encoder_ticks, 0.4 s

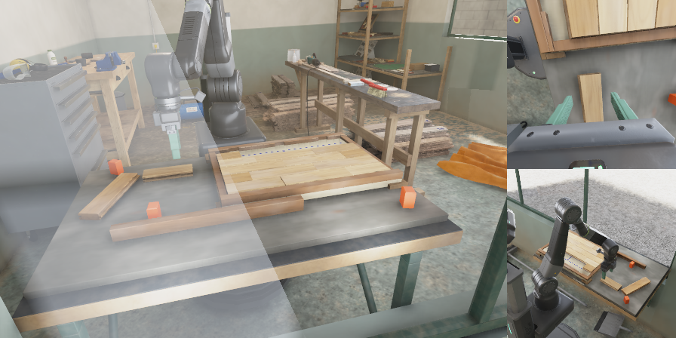R joints 21 27 104 2 47 70, 411 -199 885, 4 1 -100, 100 -3 4, 72. Torso joints 400. Base. Camera 1297 -158 1226, -88 18 -43, 22 97 -5
2286,2360,3228,2065,2583,2840,72,400,0,0,2048

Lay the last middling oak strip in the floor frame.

2328,2404,3200,2045,2586,2811,72,400,0,0,2048
